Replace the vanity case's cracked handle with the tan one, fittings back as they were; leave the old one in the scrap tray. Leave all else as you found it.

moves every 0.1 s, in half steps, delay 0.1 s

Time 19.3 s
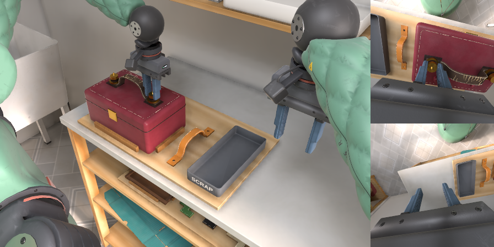C539 R546602360500600500423500564050e556599246 L472638451499600500418500557023e370551518

L500498500502380499500e504442456
L499498503502402499510
L499498503502450499509
hold
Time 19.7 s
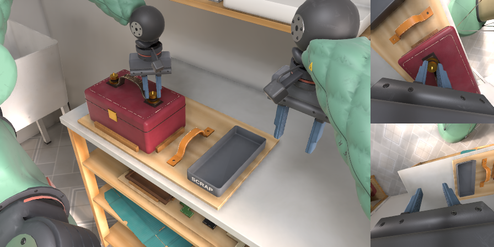C539 R546602360500600500423500564050e556599247 L473638450500600500401500485023e369540509

L496498501500498500500
hold
hold
L497496499501522497500e509510507
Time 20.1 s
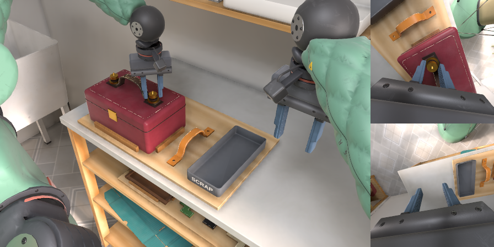C539 R546602361500600500423500564050e556599247 L473638451499600500402499482032e369539509

L498498501499568498500
L498498501500604500500e514554542
L499500503500616500500
L498498501500618500500e517554536
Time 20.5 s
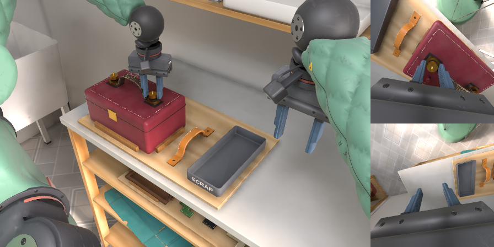C539 R546602360500600500423500564050e556599247 L473638451500600500406500535032e369545514

L496498499500620500500
L497498499500618500500e516552533
L497498499500618500500
L497498499500620500500e518550528
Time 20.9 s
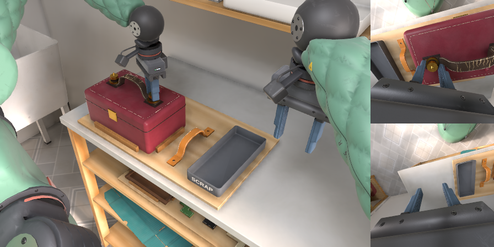C539 R546602360500600500423500564050e556599246 L473638451500600500467500594032e371556521

L496500501500620500500
L496498501500616500500e516546522
L498498501500616500500
L497496499500618500500e517542518
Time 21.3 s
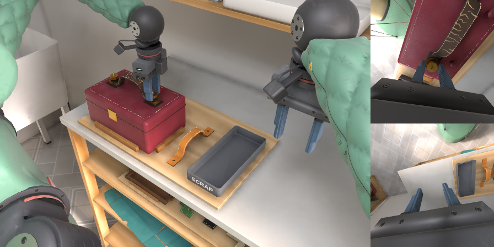C539 R546602361500600500423500564050e556599246 L473638451500600500551500586032e373566527

L497498499500616500500
L497498499500612500500e516540516
L496500501500610500500
L496498501500614500500e513540514
